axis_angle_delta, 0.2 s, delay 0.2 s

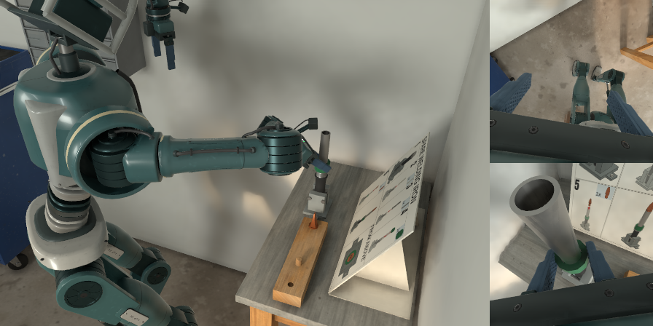R 615 -149 166, 74 -17 -65, -23 -97 -1, 42. L 320 266 396, 0 0 -100, 0 -100 0, 110. Base. Camera -70 -976 894, 38 73 -57, 88 -48 -1

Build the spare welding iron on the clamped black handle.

right position: 0.0 0.0 -1.1; rotation: -0.18 0.13 -0.98 1.5; gripper: 3.2
base: 0.0 0.0 0.0
